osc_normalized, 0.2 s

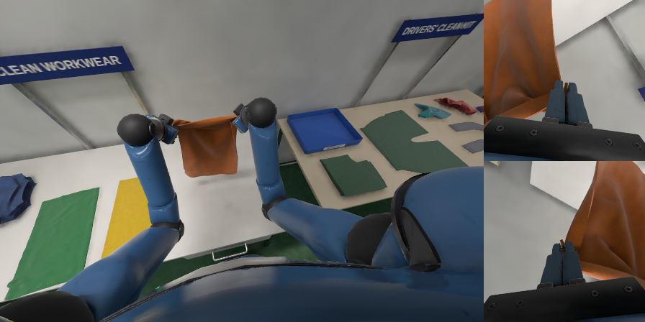R 589 -113 1313, 71 10 -70, -49 77 -39, 6. L 591 138 1312, 71 -11 -69, 51 76 40, 8. Base. Head -12 55. Camera 101 -15 1751, 56 -12 -82, -21 -98 0

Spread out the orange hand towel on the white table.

[0.000, 0.000, 0.000, 0.000, 0.000, 0.000, 0.86, 0.000, 0.000, 0.000, 0.000, 0.000, 0.000, 0.83, 0.000, 0.000, 0.000, 0.000, 0.000]
